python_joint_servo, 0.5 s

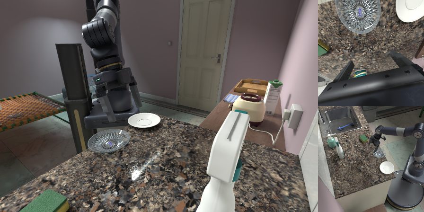R joints 91 23 83 18 62 -57, 112 -483 161, 26 -23 -94, 65 76 0, 110. Torso joints 500. Camera 127 -930 351, 17 91 -38, 98 -19 0
arm.servo_j([1.587, 0.406, 1.443, 0.308, 1.077, -0.992])
arm.gripper.move(0.110)
torso.move(0.500)

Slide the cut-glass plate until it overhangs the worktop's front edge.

finish()
